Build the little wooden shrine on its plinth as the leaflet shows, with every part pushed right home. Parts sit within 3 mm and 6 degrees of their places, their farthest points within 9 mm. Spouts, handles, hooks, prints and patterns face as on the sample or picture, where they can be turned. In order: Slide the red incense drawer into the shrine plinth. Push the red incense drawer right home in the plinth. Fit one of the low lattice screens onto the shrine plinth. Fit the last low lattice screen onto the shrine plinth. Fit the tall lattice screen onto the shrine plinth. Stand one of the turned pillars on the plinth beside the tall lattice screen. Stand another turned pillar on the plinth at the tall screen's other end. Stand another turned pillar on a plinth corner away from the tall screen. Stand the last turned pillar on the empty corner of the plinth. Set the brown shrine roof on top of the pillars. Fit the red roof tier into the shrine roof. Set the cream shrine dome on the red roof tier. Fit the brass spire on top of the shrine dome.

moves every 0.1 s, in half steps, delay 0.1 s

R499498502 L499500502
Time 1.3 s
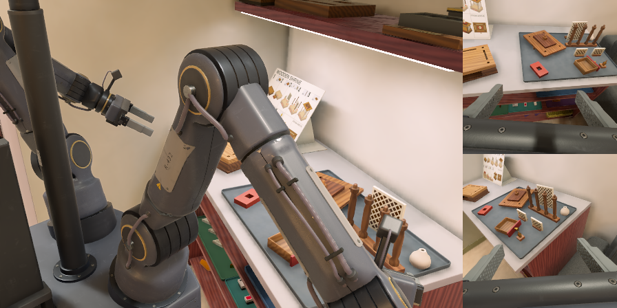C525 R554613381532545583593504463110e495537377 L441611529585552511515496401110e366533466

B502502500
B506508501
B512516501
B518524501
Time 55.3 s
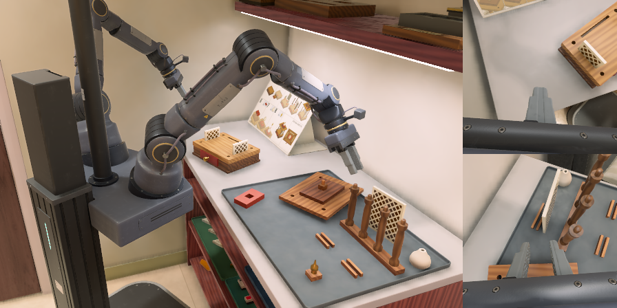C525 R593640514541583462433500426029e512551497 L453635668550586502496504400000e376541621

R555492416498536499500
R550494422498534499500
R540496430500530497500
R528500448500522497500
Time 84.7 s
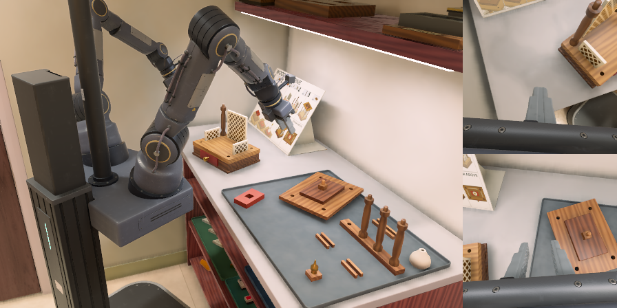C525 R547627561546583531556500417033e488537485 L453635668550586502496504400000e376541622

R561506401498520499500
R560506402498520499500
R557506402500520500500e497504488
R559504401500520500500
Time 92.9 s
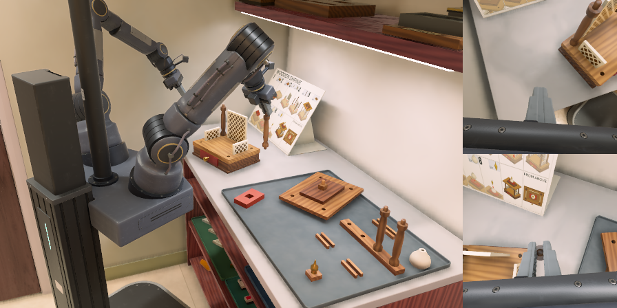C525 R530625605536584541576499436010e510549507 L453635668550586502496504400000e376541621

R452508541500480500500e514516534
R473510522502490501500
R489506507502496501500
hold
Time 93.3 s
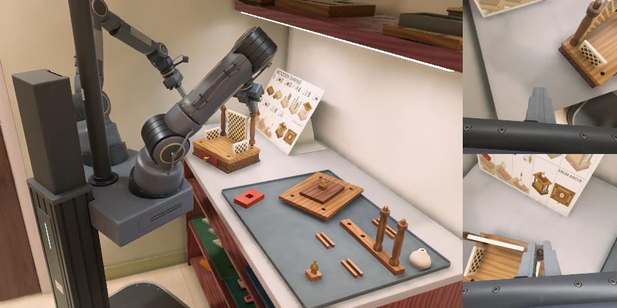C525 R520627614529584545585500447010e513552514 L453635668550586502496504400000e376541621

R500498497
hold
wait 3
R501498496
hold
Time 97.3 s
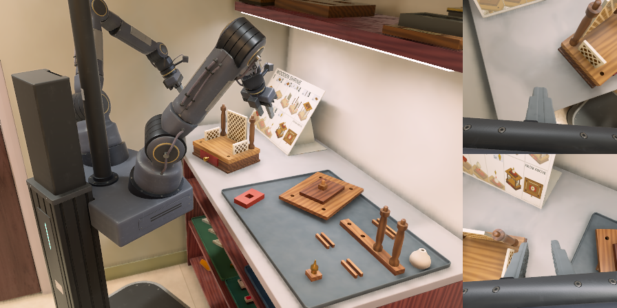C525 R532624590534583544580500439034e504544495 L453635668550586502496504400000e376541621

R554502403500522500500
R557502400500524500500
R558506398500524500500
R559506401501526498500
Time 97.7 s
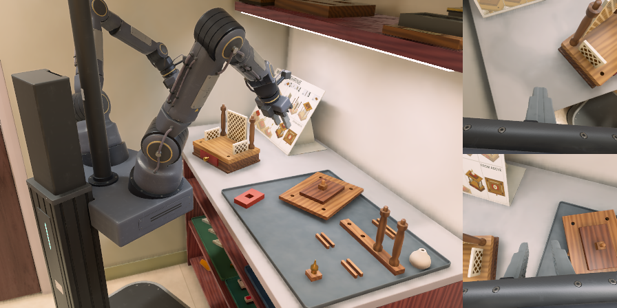C525 R544625569541583538568500427034e491539486 L453635668550586502496504400000e376541622

R560506399500528497500
R558506398498528499500
R557506400500526500500
R560506399500528500500
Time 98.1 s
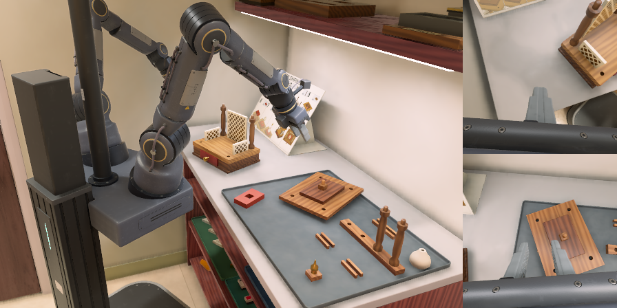C525 R557627548548583529552500415034e483536484 L453635668550586502496504400000e377541622

R560508399500528500500
R556508401500526500500
R554506400500526500500
R555506398498528499500
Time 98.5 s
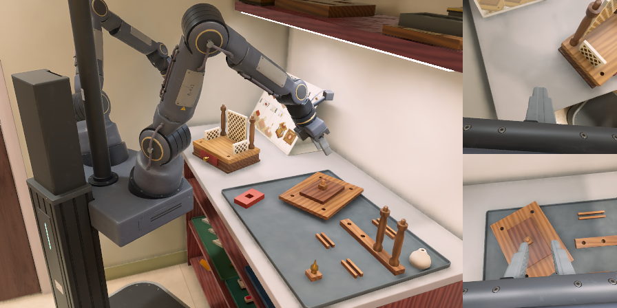C525 R570629526553583519534500406034e483536483 L453635668550586502496504400000e377541622

R557506397498528499500e520518478
R554504400500524500500
R551502400500522500500
R551502397500522500500
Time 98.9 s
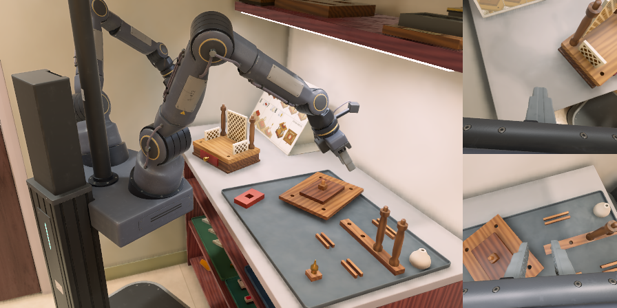C525 R583630504555583509515500401034e487539478 L453635668550586502496504400000e376541621

R550502399498520499500
R547500397498518499500
R540500404500514500500
R535502418500510500500
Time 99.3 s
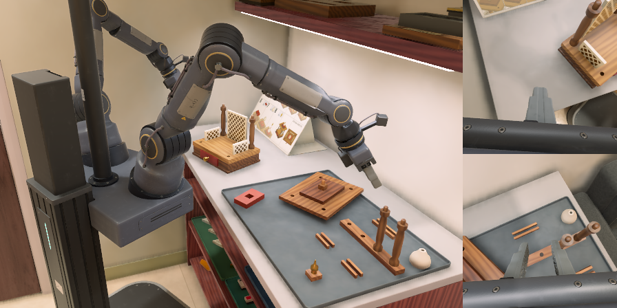C525 R594631482556583500501500400034e492545472 L453635668550586502496504400000e376541621

R523506442
R511508467498502499500
R504506485
hold
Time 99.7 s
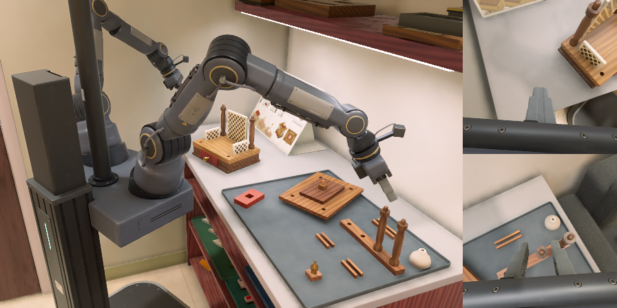C525 R599633471555583498497500400034e495550467 L453635668550586502496504400000e376541621

hold
R497496500
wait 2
R496496502
hold
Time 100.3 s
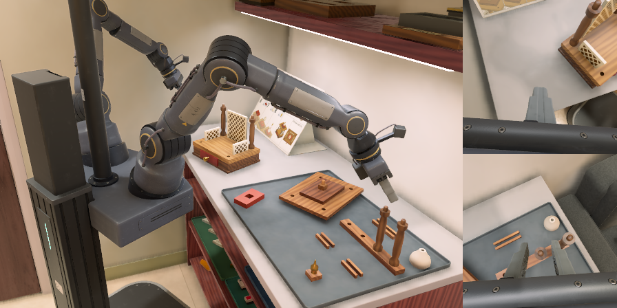C525 R599633471556583498497500400034e496550467 L453635668550586502496504400000e377541621

hold
hold
R497506500
R497516500
R498526499
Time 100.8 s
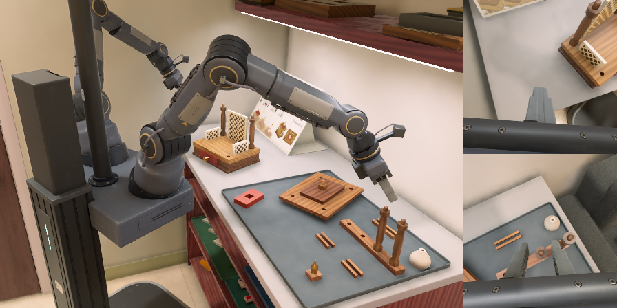C525 R599633471556583498497500400034e496550467 L453635668550586502496504400000e376541621

R497534498
R496530499
R496522499
hold
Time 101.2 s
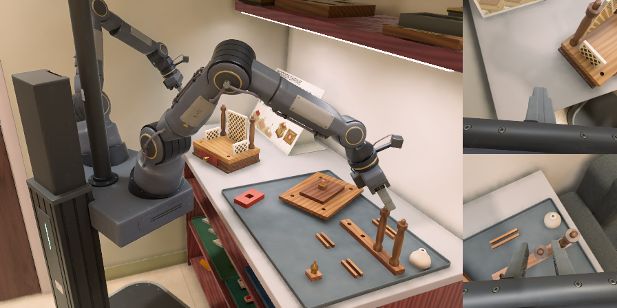C525 R599640471556583498497500400034e498552466 L453635668550586502496504400000e376541621

hold
R497498500
R497498500501500498466
hold
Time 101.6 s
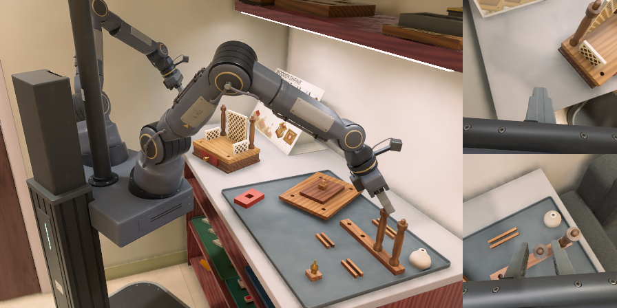C525 R599641471556583498497500400034e499553466 L453635668550586502496504400000e376541621

hold
hold
hold
hold
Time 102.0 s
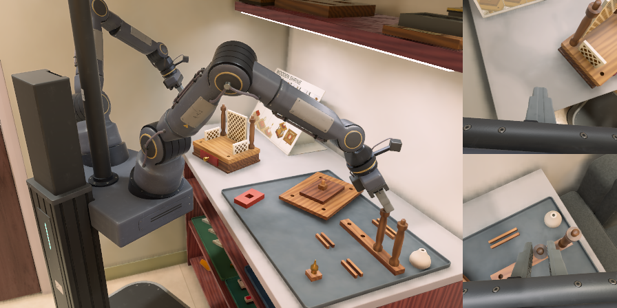C525 R599641471556583498497500400014e498553466 L453635668550586502496504400000e376541621

hold
hold
R498494499
R498488499
R498476499
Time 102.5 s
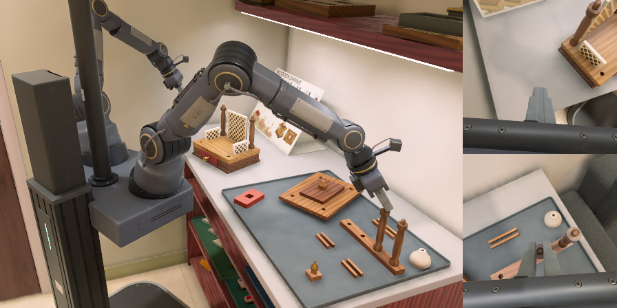C525 R599641471556583498497500400010e498553466 L453635668550586502496504400000e376541621

R497466500
R497464500
R497472500
R498484499
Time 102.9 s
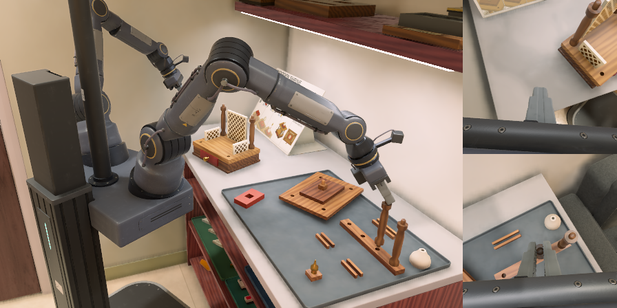C525 R599635471556583498497500400010e496551466 L453635668550586502496504400000e376541621

R498492499
hold
hold
R494490508500502500500
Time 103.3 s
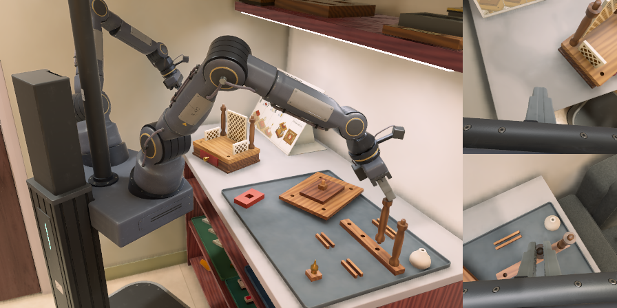C525 R599634471556583498497500400010e496550467 L453635668550586502496504400000e376541621

R488484518
R476484543500504500500
R466488565500506500500
R457490583
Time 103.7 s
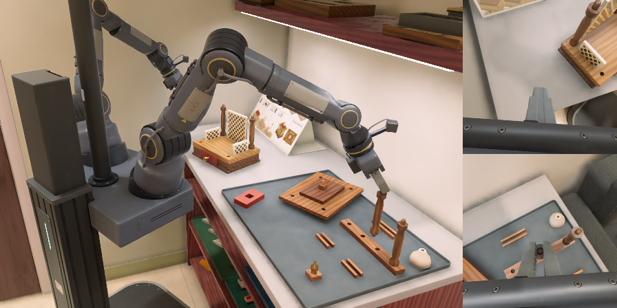C525 R596631476556583497495500400010e494547470 L453635668550586502496504400000e376541621

R449492590
R443492590500498500500
R440494588500494500500
R437494588500490500500
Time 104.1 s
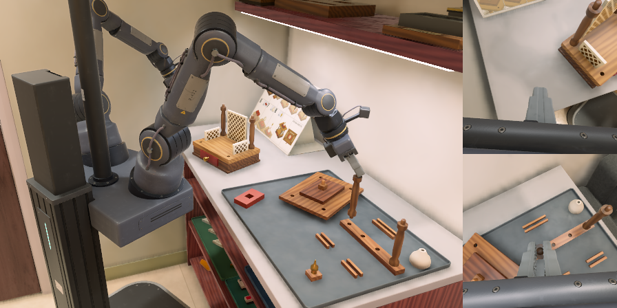C525 R584630497556582497495500400010e489540479 L453635668550586502496504400000e376541621

R433494587500488500500
R431494586502484501500
R427494585502480501500
R427492582500478500500
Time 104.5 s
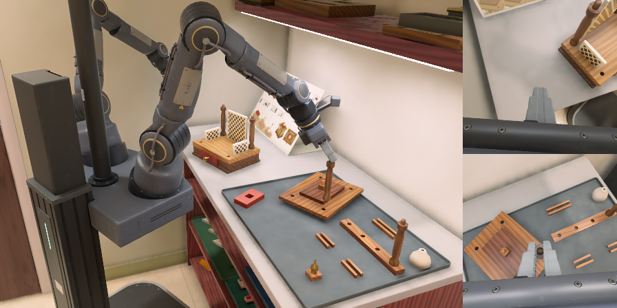C525 R570629517556583503505500400010e481535485 L453635668550586502496504400000e376541621

R426492579500476500500
R424492580500474503500
R424492580500474503500
R421492580502472501500
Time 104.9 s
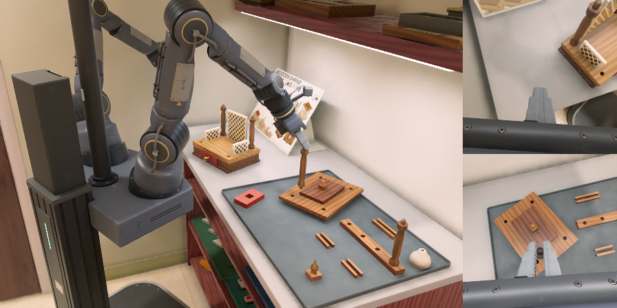C525 R554627534554583513523500403010e474532487 L453635668550586502496504400000e376541621

R419492579502472501500
R420492577502470501500
R419494579499470502500
R420494577499470502500
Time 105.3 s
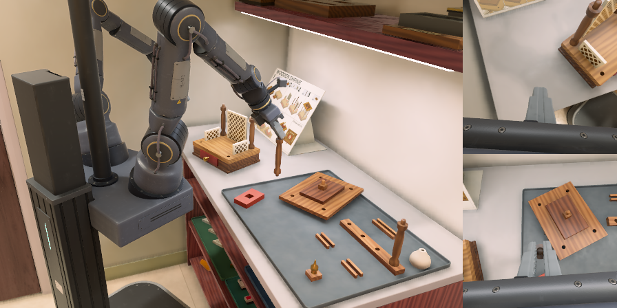C525 R536625552550583524544500410010e468531487 L453635668550586502496504400000e376541621

R418494578502468501500
R418492578502468501500
R419494576500468500500
R419494579500468500500e571518508
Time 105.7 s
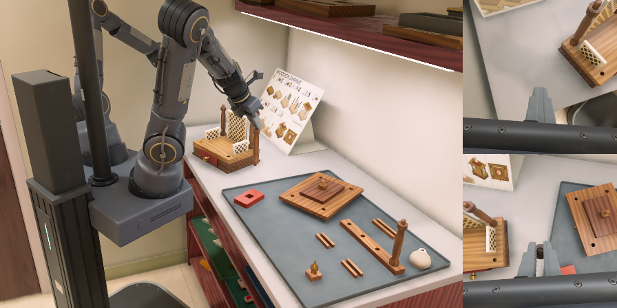C525 R518624569543583535564500423010e471532487 L453635668550586502496504400000e377541621

R420494577502470501500e589526517
R422494576502470501500
R419496579500470500500
R424496580500474500500
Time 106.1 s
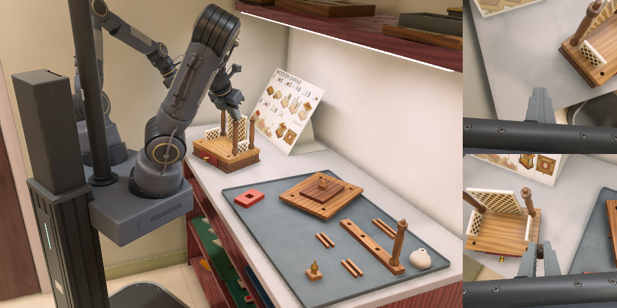C525 R501623586534583544580500439010e489537491 L453635668550586502496504400000e377541622

R424498583500474500500
R427500582502476501500
R428500584502478501500
R433500584500482500500e525534607
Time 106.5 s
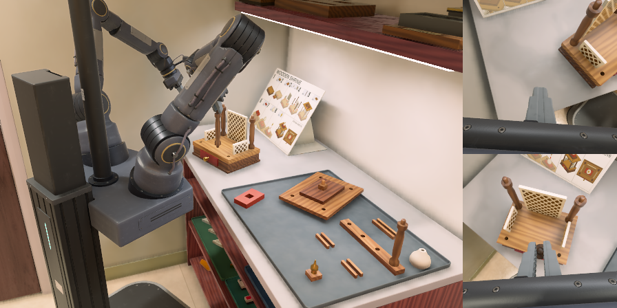C525 R485623605524584549590500455010e504544509 L453635668550586502496504400000e377541621

R435504584501484498500e513536605
R444508580503488500500e501532598
R452510569503490500500e494528582
R469514545
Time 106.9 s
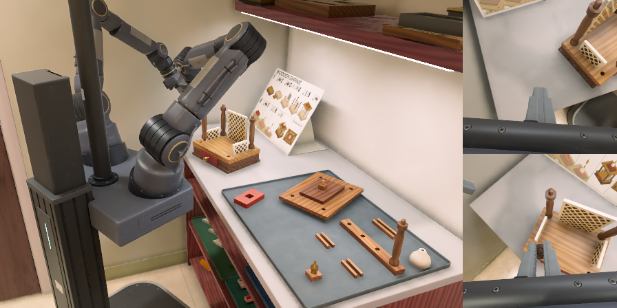C525 R472624623519583552594500465010e507551532 L453635668550586502496504400000e376541621

R484514523
R494506508
hold
hold
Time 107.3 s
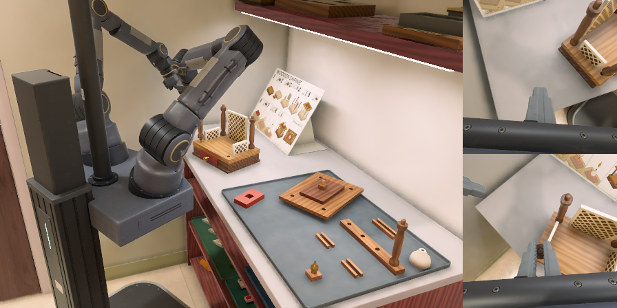C525 R469627628519583553594500467010e506554541 L453635668550586502496504400000e376541621

R501500496
hold
R500504497
R498508499
R498510499
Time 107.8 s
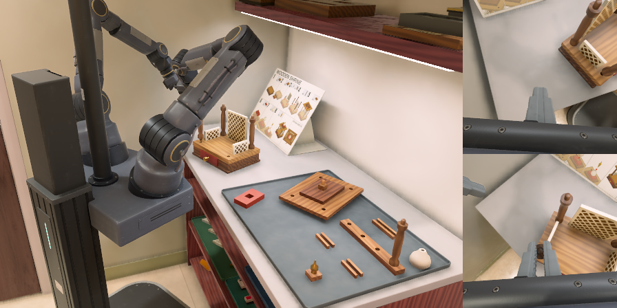C525 R469627628519583553594500467010e506555541 L453635668550586502496504400000e376541621

R500510500
R501514498
R501520496
R501522496499500502500
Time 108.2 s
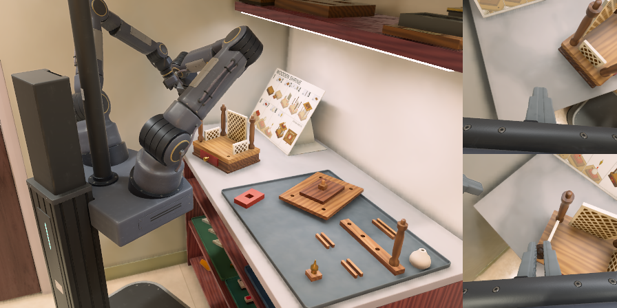C525 R469630629519583553594500467010e506555542 L452635668550586502496504400000e376541621

R501522496
R501524496
R502530497
R502532497
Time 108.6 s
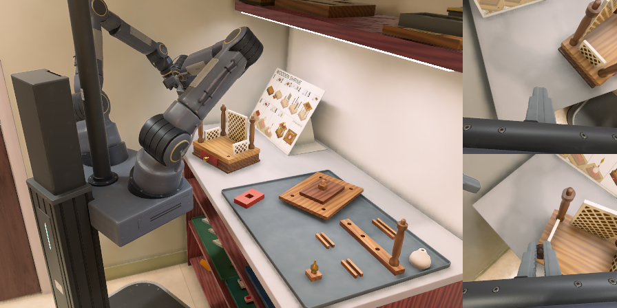C525 R469632628519582553594500467010e506556542 L452635668550586502496504400000e377541622

hold
hold
R502516497
R500502497496500502516
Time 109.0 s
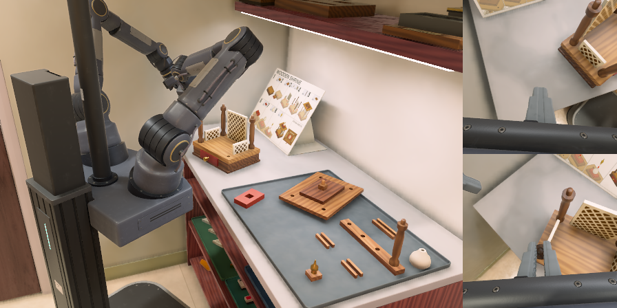C525 R469632628519582554594500467010e506556542 L453635668550586502496504400000e377541622

R498498499499500502500
hold
R498498496500500500500
hold
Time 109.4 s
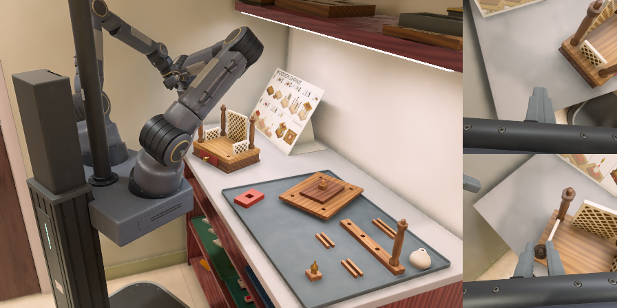C525 R469632628518583553594501467024e506556542 L453635669550586502496504400000e376541621

R500498497
R500496497
R500486497
R501474496
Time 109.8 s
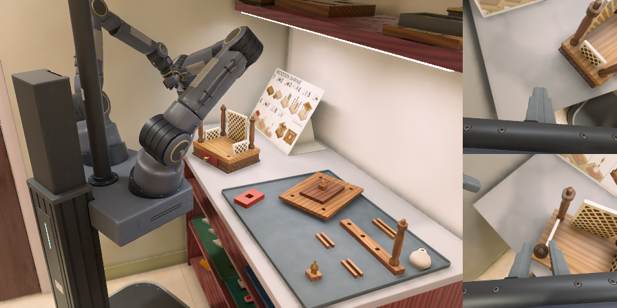C525 R469631628518583553594500467026e506555542 L453635668550586502496504400000e376541621

R506470489500502500500
R515474478500504500507
R535480459500508500500e513486452
R553484440500512500500e515482430
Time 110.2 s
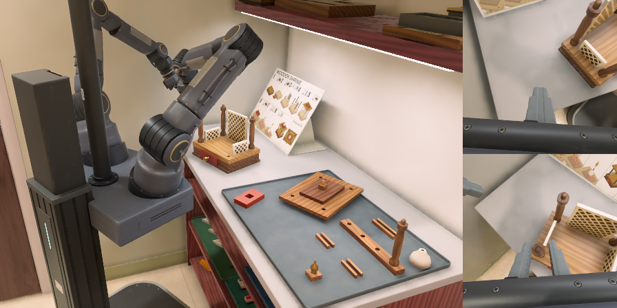C525 R470626626519583553594500465026e505553537 L452635668550586502496504400000e376541621

R564488426500514500500e507476411
R572492416500518500500e497472401
R574498413500520500500e487470400
R573500415501520498500e476472404
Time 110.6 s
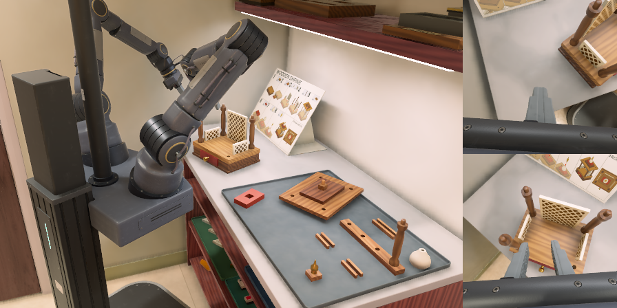C525 R484623611525583551590500455033e507547519 L453635668550586502496504400000e376541621

R573502418500522500500
R575504416500524500500
R573506418500524500500
R573506418500526500500
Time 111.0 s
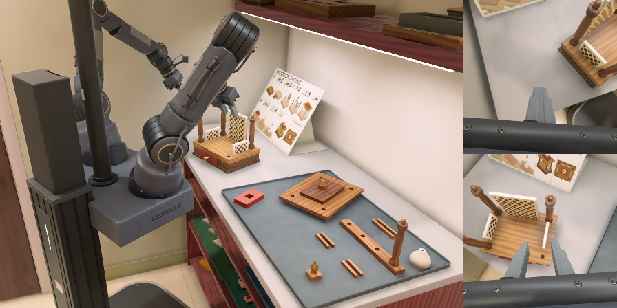C525 R500624593533582546581501441033e499541498 L453635668550586502496504400000e376541621

R573506418498526499500
R573508418498526499500
R575510416501526498500
R574510413501526498500
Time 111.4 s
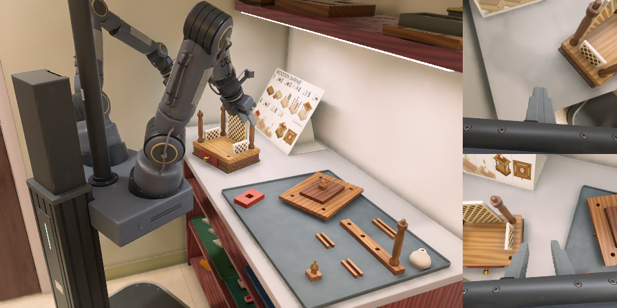C525 R517626575542582539568500427033e483535488 L453635668550586502496504400000e376541622

R573508415500526500500
R574508413500528500500
R570510415498526499500
R569510414498526499500
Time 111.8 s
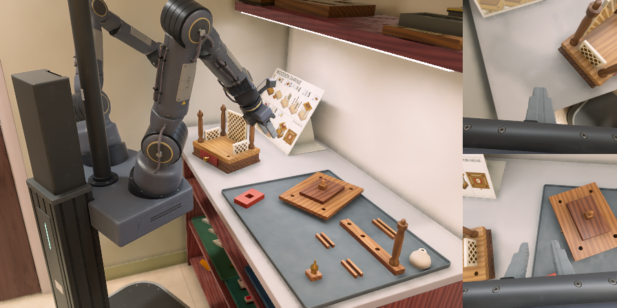C525 R533629557548582530552501415033e472532487 L453635668550586502496504400000e377541622

R570508412500526500500
R569508414500524500500
R571508411498524499500
R568508411498524499500
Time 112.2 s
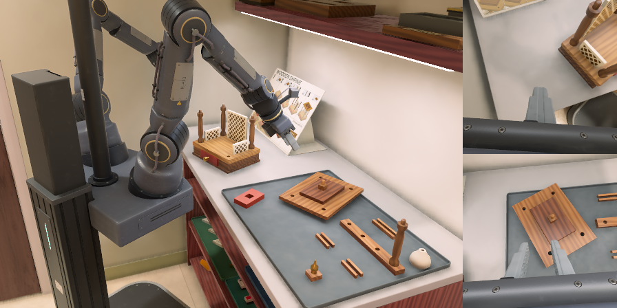C525 R549631538553582520535501406033e473532487 L453635668550586502496504400000e377541622

R567508410500524500500
R567506410501524498500
R565504411500522497500
R565504409498522499500e532518479
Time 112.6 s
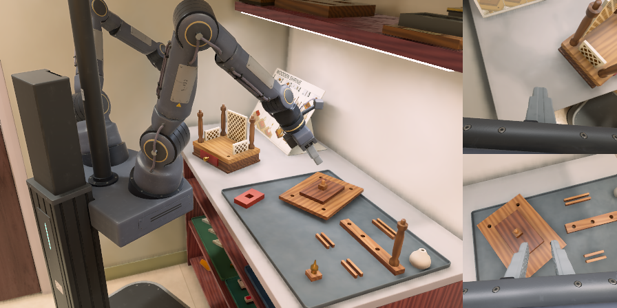C525 R564633520556582511518501402033e478534486 L453635668550586502496504400000e377541622

R562502409500520500500e533520475
R561500408500518500500
R562498406498518499500
R558498408498516499500
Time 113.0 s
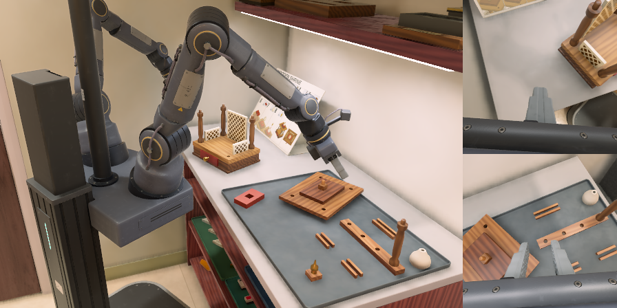C525 R578634500557582502503500400033e485538481 L453635668550586502496504400000e376541621

R557494410500512497500
R555492406501510498500
R552490409500508500500
R552488406498508499500
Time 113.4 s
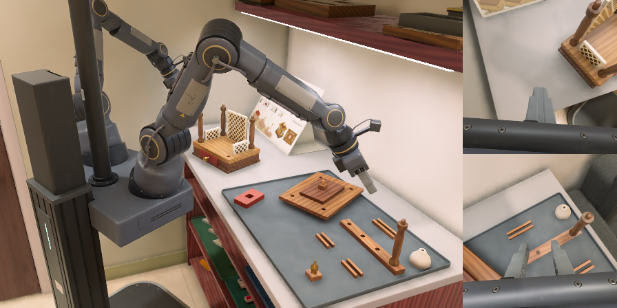C525 R591634480557582496493500400033e492544474 L453635668550586502496504400000e377541622

R547490412
R538492423
R526498444500502500500
R514502470
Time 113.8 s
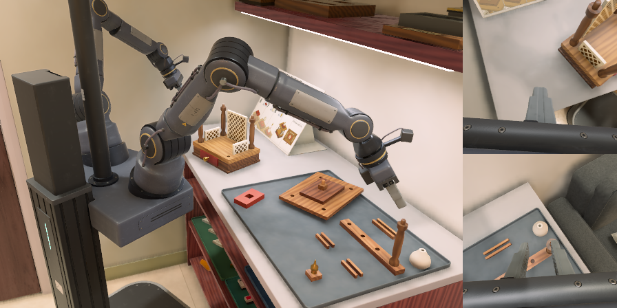C525 R602632461557582494489500401033e497552465 L453635668550586502496504400000e377541622

R504502488
hold
hold
hold
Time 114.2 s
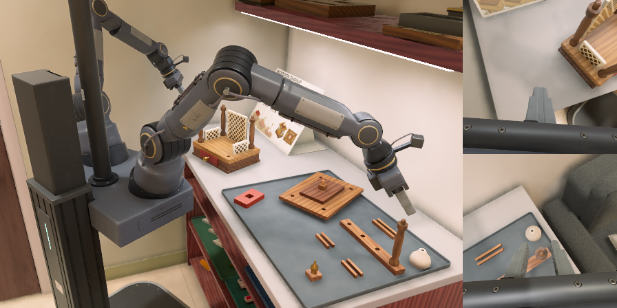C525 R604633456557582493489500401033e498555463 L453635668550586502496504400000e377541622

R497506500
R497516500
R498526499
R498532499
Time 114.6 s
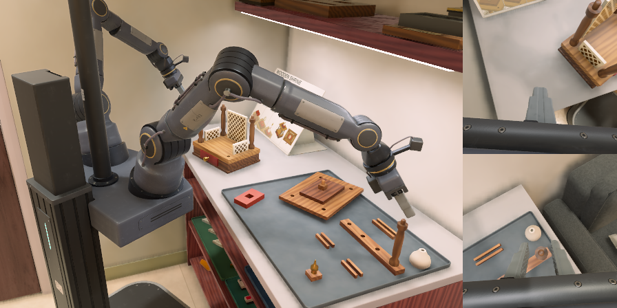C525 R604635456557582493489500401033e499555463 L453635668550586502496504400000e377541622

R497530500
R497520500
R497508500
hold
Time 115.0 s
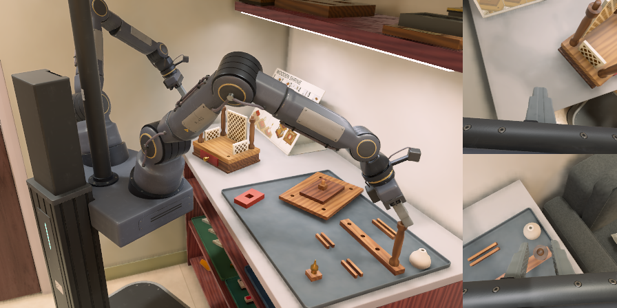C525 R604641456557582493488500401033e501558462 L453635668550586502496504400000e377541622

hold
R496496499500500497467
hold
R498498499500500500500
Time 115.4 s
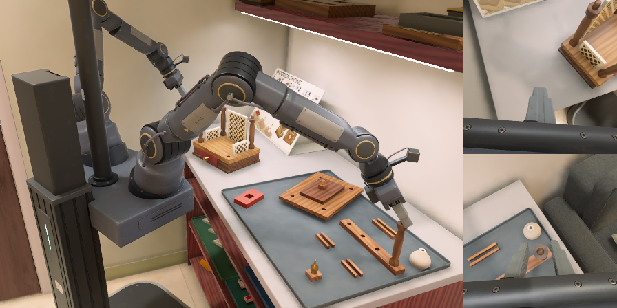C525 R604641456558581493489500401033e501557462 L453635668550586502496504400000e377541622

hold
hold
hold
hold
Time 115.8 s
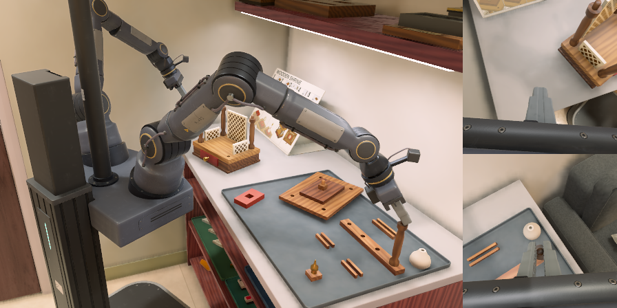C525 R604641456557582493489500401010e501558462 L453635668550586502496504400000e377541622

hold
R497496500
R497490500
R497482500
R497470498
R497464498
